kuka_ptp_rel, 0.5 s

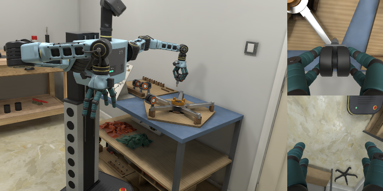R joints 56 104 -41 125 106 -98 -64, 323 -400 1060, 0 0 -100, 0 100 0, 112, tips 19 -66 131, 19 66 131, -19 66 131, -19 -66 131. L joints 69 108 -78 75 -83 84 126, 255 698 964, 0 2 -100, -93 37 1, 42, tips 18 28 130, 19 -30 131, -19 -29 131, -19 29 131. Torso joints 696. Base. Camera 840 -1088 1398, -42 85 -31, 88 46 7

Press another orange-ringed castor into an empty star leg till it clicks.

R: PTP_REL {A1 0.02, A2 0.08, A3 -0.04, A4 0.02, A5 0.03, A6 0.05, A7 -0.05}
L: PTP_REL {A1 -2.78, A2 -10.06, A3 2.17, A4 -18.60, A5 -1.87, A6 -0.63, A7 15.50}
L: GRIP(27.0)
